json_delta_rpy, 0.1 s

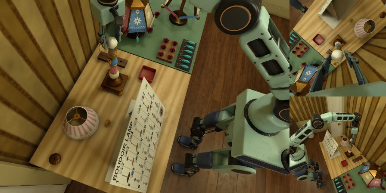R 677 -92 346, -1 0 -100, 49 87 0, 54. Base. Camera 457 373 929, 3 -43 -90, -95 -30 11

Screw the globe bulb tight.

{"arm": {"position": {"x": -0.8, "y": 0.4, "z": 0.2}}}
